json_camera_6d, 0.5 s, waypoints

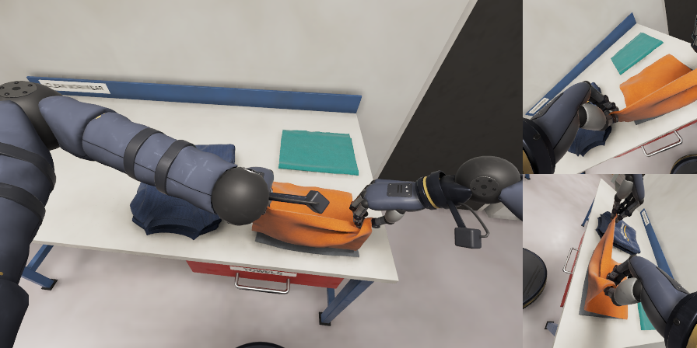R 232 110 530, -5 65 76, -91 -34 23, 0, tips 16 44 122, 21 58 125, 4 56 123, -13 53 122, -28 55 109. L 2 68 522, 1 62 79, -12 78 -61, 0, tips 16 -37 126, 25 -52 126, 5 -51 126, -13 -47 122, -27 -49 109. Base. Head 6 49. Camera 1478, 0 -66 -75
{"right": {"position": [0.232, 0.110, 0.530], "rotation": [-0.402, 0.685, -0.608, -0.914, -0.336, 0.227], "gripper": 0.000, "thumb": [0.016, 0.044, 0.122], "index": [0.021, 0.058, 0.125], "middle": [0.004, 0.056, 0.123], "ring": [-0.013, 0.053, 0.122], "little": [-0.028, 0.055, 0.109]}, "left": {"position": [0.002, 0.068, 0.522], "rotation": [0.993, 0.090, -0.079, -0.120, 0.782, -0.612], "gripper": 0.000, "thumb": [0.016, -0.037, 0.126], "index": [0.025, -0.052, 0.126], "middle": [0.005, -0.051, 0.126], "ring": [-0.013, -0.047, 0.122], "little": [-0.027, -0.049, 0.109]}, "base": [0.000, 0.000, 0.000], "head": [0.099, 0.849]}

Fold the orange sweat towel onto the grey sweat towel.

{"right": {"position": [0.231, 0.115, 0.531], "rotation": [-0.404, 0.684, -0.607, -0.914, -0.337, 0.228], "gripper": 0.000, "thumb": [0.018, 0.060, 0.115], "index": [0.020, 0.045, 0.120], "middle": [0.004, 0.053, 0.122], "ring": [-0.013, 0.053, 0.122], "little": [-0.027, 0.055, 0.109]}, "left": {"position": [0.001, 0.075, 0.523], "rotation": [0.994, 0.086, -0.073, -0.113, 0.783, -0.612], "gripper": 0.000, "thumb": [0.018, -0.068, 0.112], "index": [0.019, -0.034, 0.118], "middle": [0.005, -0.043, 0.121], "ring": [-0.013, -0.047, 0.122], "little": [-0.027, -0.049, 0.109]}, "base": [0.000, 0.000, 0.000], "head": [0.097, 0.850]}
